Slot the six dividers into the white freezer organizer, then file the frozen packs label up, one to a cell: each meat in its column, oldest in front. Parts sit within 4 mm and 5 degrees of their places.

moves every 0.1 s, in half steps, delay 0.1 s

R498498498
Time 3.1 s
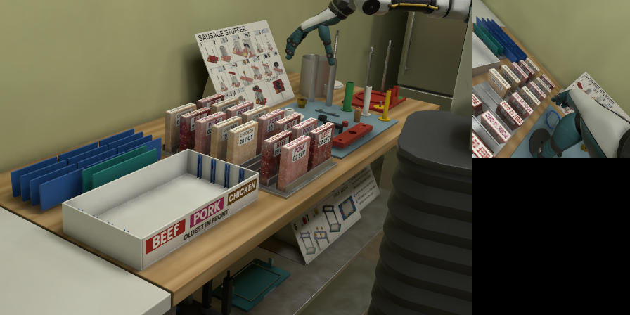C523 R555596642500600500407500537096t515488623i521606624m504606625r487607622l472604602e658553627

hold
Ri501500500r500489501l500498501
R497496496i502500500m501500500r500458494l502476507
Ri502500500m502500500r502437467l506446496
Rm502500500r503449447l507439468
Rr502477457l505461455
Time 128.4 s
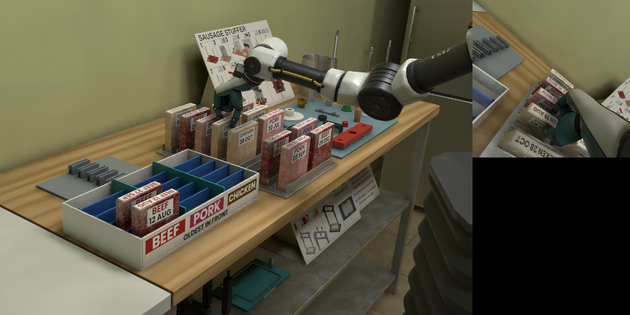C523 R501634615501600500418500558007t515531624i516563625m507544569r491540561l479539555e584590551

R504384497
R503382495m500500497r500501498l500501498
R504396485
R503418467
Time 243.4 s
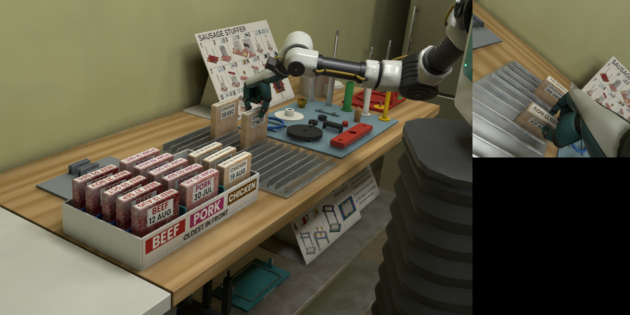C523 R521637643500600500418500557009t515529624i515564626m507543574r490540566l479539559e618595604

R502482498i502487496m500500497r500500497
R502464498t501514496i502487496m500500497r500500497l501501497
R500432498m500500497r500500497
R500406498m500500497r500500497l500500498
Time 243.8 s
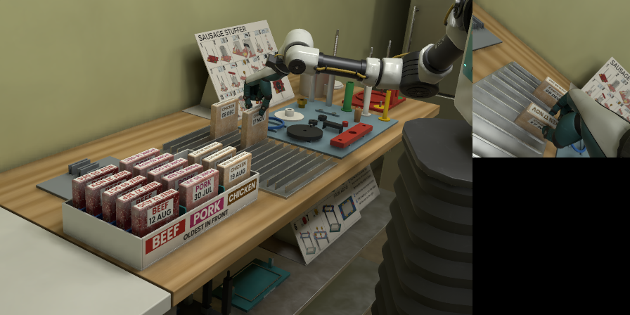C523 R521633643500600500418500557008t515530624i516562625m507543570r490540562l479540556e619591607

R500390498m500500497r500500497l500500498
R501388496
R496396488m500500497r500501497l500501498
R490414477
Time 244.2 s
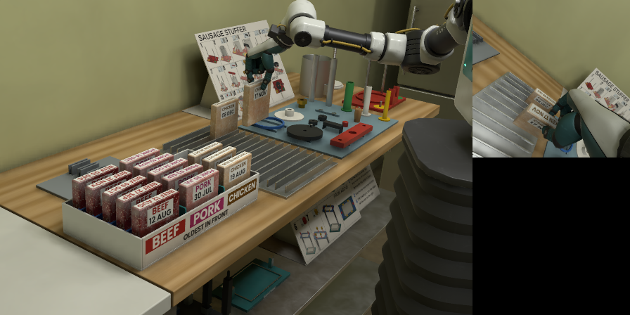C523 R521614643500600500418500557008t515530624i516562625m507543567r490540559l479540553e620579614

R477442455m500500497l500501498
R463468431
R452486412t502513496m500501498r499501499l500501499
R447494403
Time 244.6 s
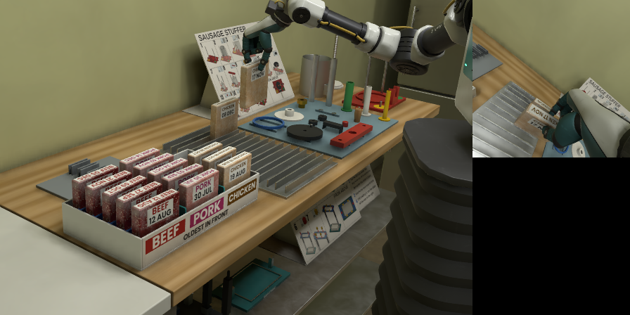C523 R515601632500600500418500557008t515530624i516562625m507544563r490541557l478541551e605590606

R444498399
R446500399500502500500r500502499
R448500399
R448498401
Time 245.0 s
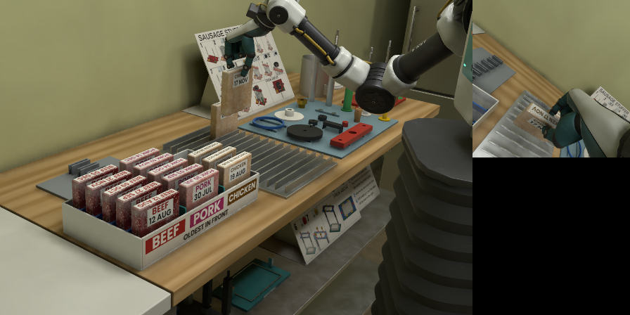C523 R503602612500600499418500558008t516530624i516562625m507545563r490543556l478542551e583603581

R449498403
R449498403502500500500
R450498400
R451498402
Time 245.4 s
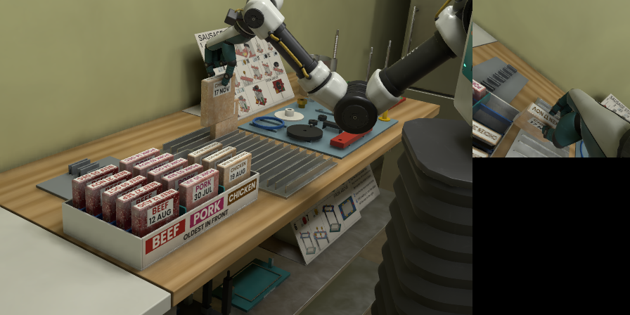C523 R492602592500600500418500558008t516530624i516562625m507545563r490543555l478542551e569604556

R456498412
R463496427
R474496449
R485496470
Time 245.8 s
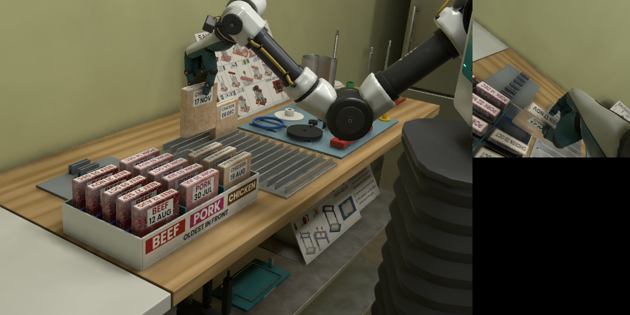C523 R483603575500600500418500558008t516530624i516562625m507545563r490543555l478542551e563601541

R496496484
R501494494
hold
hold
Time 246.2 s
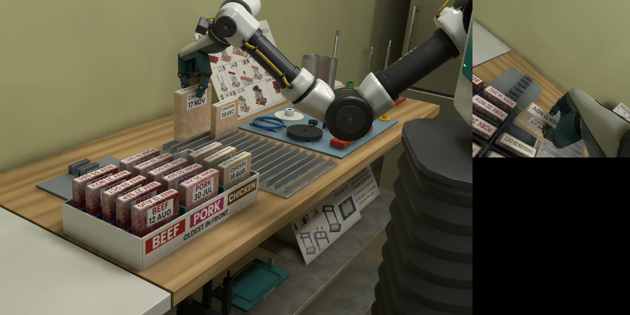C523 R481603573500600500418500558008t516530624i516562625m507545563r490543555l478542551e563601540

hold
hold
hold
R503494495
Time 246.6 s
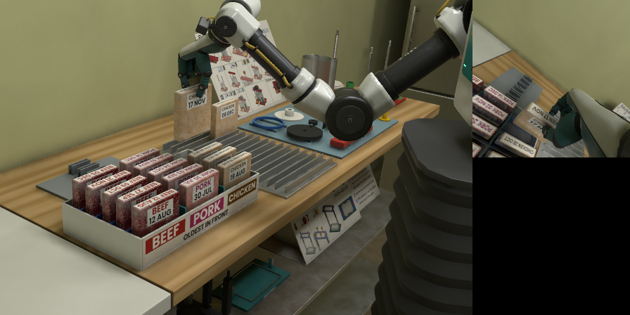C523 R481603573500600500418500558008t516530624i516562625m507545563r490543555l478542551e563601540

hold
hold
hold
R500512500
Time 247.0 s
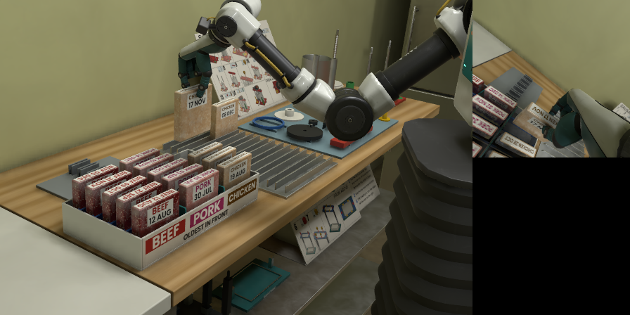C523 R481603572500600500418500558008t516530624i516562625m507545563r490543555l478542551e563601539

R500534500500498498500
R500566502498498498500
R500590500498498498500
R502602500
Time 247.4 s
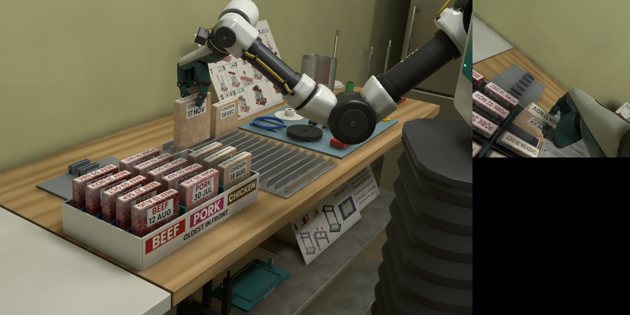C523 R481611573501600499418501557008t516530624i516562625m507545563r490543555l478542551e566603540

R502600498
R502582498
R502562498
R502536498
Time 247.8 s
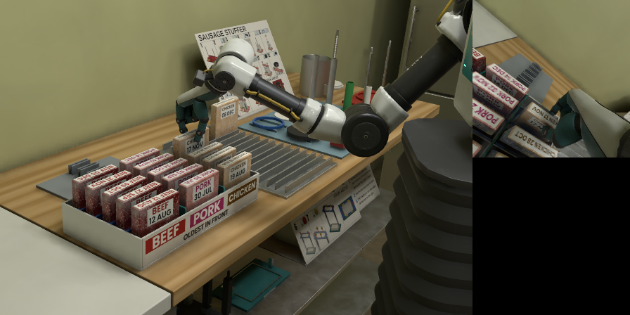C523 R481634573502600499418502557008t516530624i516562625m507545563r490543555l478542551e574610540

R504520497
R502506498
hold
hold
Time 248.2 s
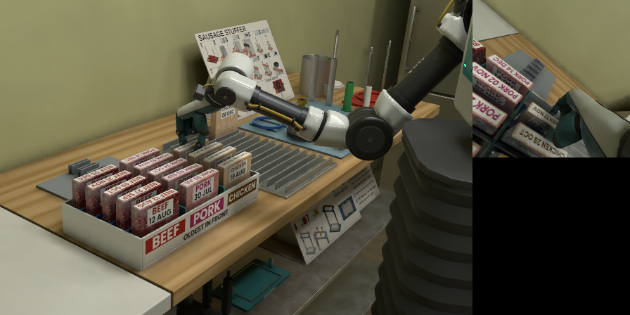C523 R481638573501600499418501557008t515530624i516562625m507545563r490543555l478542551e575611540

R502504498t501510497i501490497
Rt500503499i500497499
Rt500499500i500501500
R503500495t500497500i500503500
R503488495t500495500i500505500
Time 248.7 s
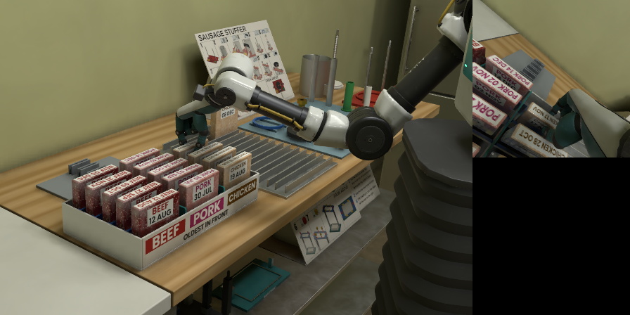C523 R481638573501600499418501557010t515529624i515563625m507545563r490543555l478542551e575611540

R502468498t500494500i500507500m500500504r500498504l500498504
R500446502t500494500m500499506l500499503
R502436510t500497501i500503500m499501507r500498507l501498506
R506450529t500500501m499500506r500500504l501500503
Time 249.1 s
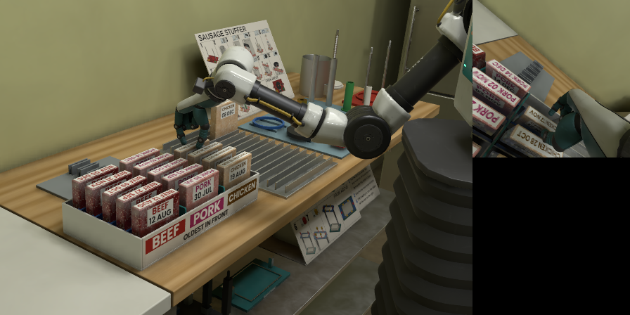C523 R481633573501600499418502557019t515523624i515570625m507544566r490542559l478540553e573610540

R512472553m500500505r500500502l500500503
R520490578m500500502r500500502l500500502
R525496595m500500502
R526500603500500502500r500500502
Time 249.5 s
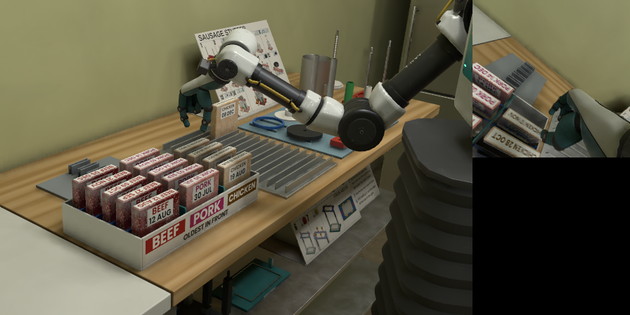C523 R483626587502600499418502557020t515523625i515571625m506544572r490541563l478540558e574608554

R524500602r500500502l501500501
R525500599m500500501
R525498599r500499501
R526500601r500499501l500499501
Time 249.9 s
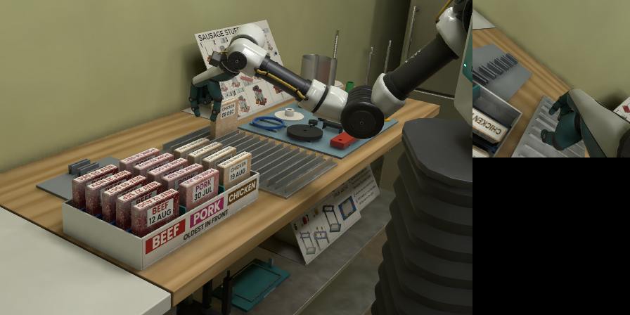C523 R488627606501600499418501557019t515523625i515571625m506544574r490541565l479540559e578607568

R524500604502502502500
R524500604
R526498603
R526498601
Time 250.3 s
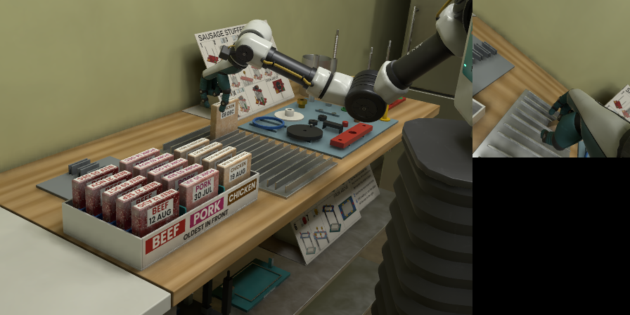C523 R493628631500600499418501557019t515523625i515571625m506544574r490540566l479539560e584600586

R525498599
R521498588
R519498574
R513496549
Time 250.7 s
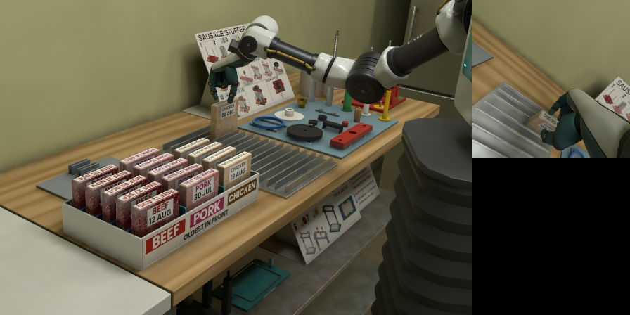C523 R498629652500600499418501557019t515523625i515571625m506544574r490540566l479539560e584592594

R508496529502500502500
R506496511
hold
hold
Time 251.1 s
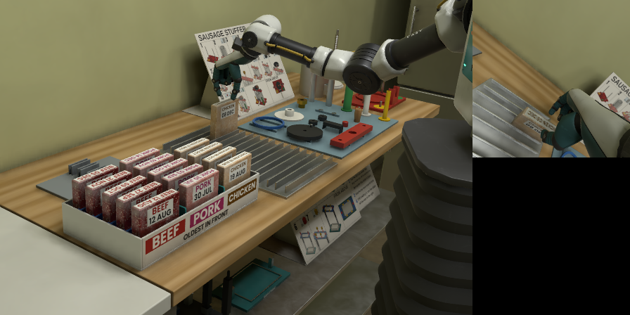C523 R499629658500600500418500557019t515523625i515571625m506544574r490540566l479539560e583590596

hold
R501524496t500506500i500496500
R501546496
R503540495t500506500i500496500
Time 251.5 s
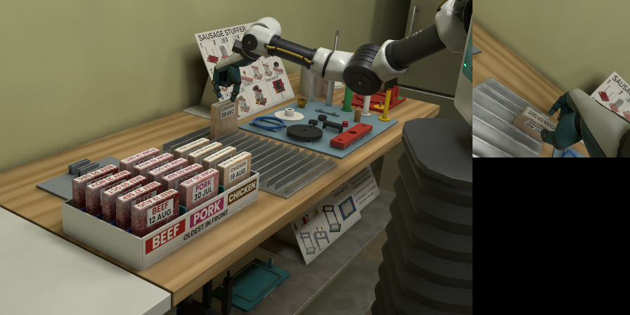C523 R500634657500600500418500557014t515527625i515568625m506544574r490540566l479539560e583591594

R501516496t500505500i500496500
Rt500505500i500496500
R504498497t500505500i500496500
R504496497t500502499i500499499
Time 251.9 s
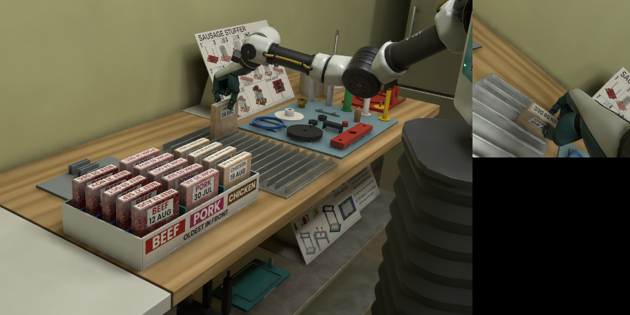C523 R499637657500600500418500557008t515531625i515565626m506544574r490540566l479539560e583591594

Rt501507498i501494498m500500499r500500499l500501499
Rt501512496i502488497m500500497r500500497l501500497
Rt501515495i502486496
R502492498m500500497r500500497l501501497
R502480498i501486496m500500497r500500497l501500497
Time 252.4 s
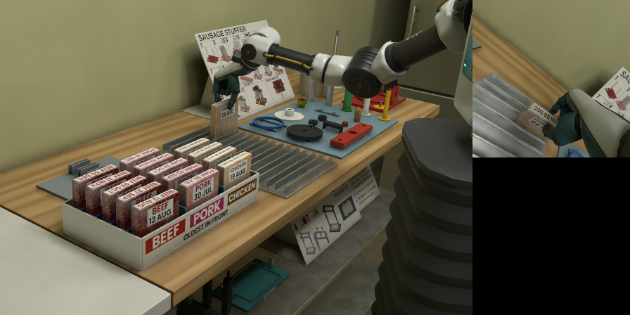C523 R499637657500600500418500557007t515532624i516564625m506544571r490540563l479539557e583591594

R502460498m500500497r500500497l500500498
R504428497m500500497r500500497l500500498
R503402495
R504386497m500500497r500501497l500501498
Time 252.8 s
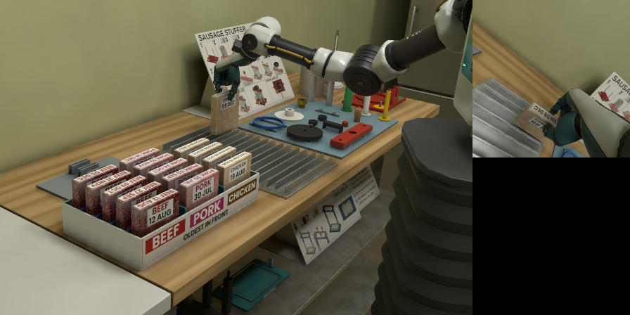C523 R499628657500600500418500557007t515532624i515564625m507544568r490540560l479539554e584590595

R501384496
R498398486m500500497l500501498
R494414471m500500497r500501498
R483442444
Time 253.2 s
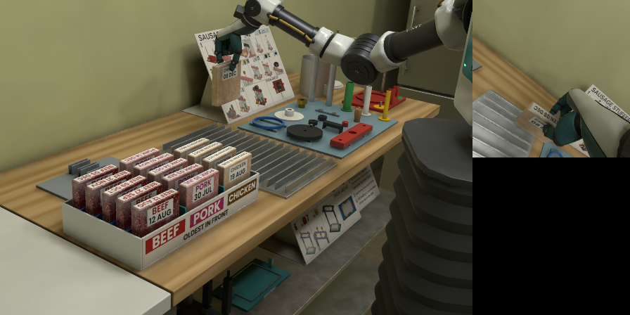C523 R499604655500600500418499557007t515533624i515564625m507544564r490541557l479541552e581584599

R476468419
R471486399m500501500r499502499l500501499
R468494394500500498500
R467498392
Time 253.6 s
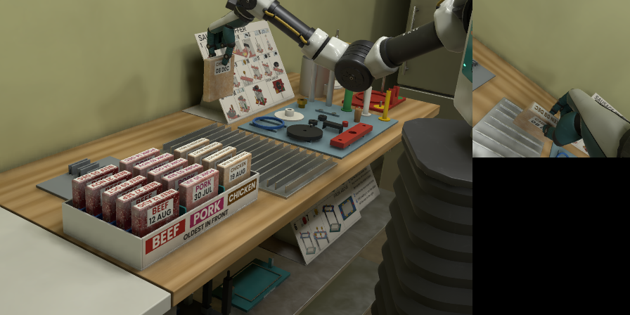C523 R492601636500600500418500557007t515533624i515564625m507545563r490543556l478542551e576589590

R467498390498500498500
R467498392
R465496392
R467498390
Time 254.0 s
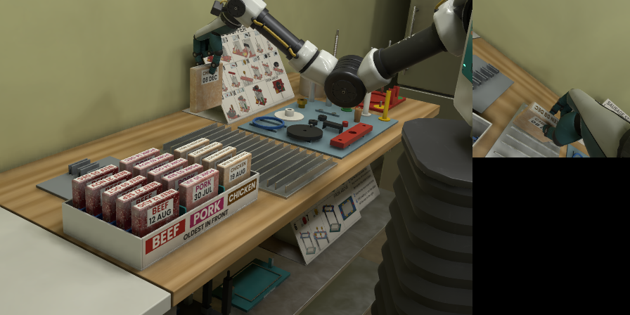C523 R486602616501600499418501557007t515533624i515564625m507545563r490543556l478542551e570594579

R467498392500502498500
R467498392
R468496394
R471498403
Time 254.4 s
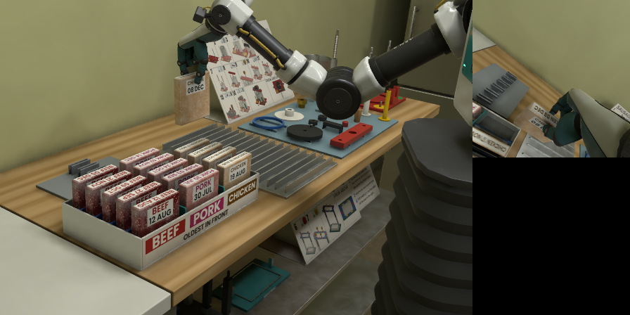C523 R477602591502600499419502558007t515533624i515564625m507545563r490543556l478542551e560595556

R476498419
R483496442
R491494465
R498496484
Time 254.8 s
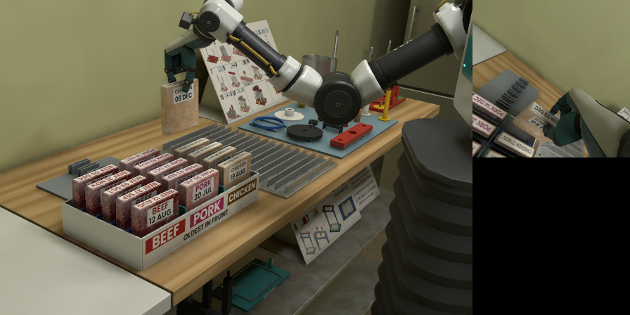C523 R473603579502600499419502558007t515533624i515564625m507545563r490543556l478542551e558594546

hold
hold
hold
R502510498500498502500
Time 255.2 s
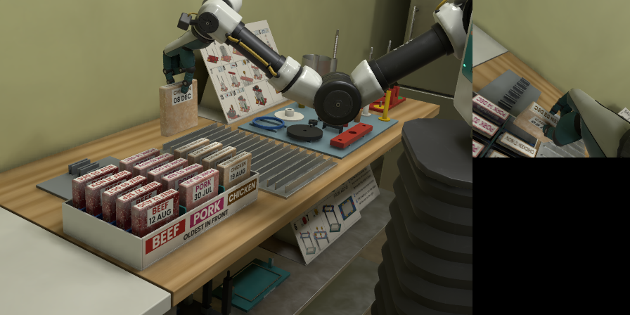C523 R472603578502600499419502558007t515533624i515564625m507545563r490543556l478542551e558594545

R500532500503494504500
R500566500
R502590500
R504604497t500513496
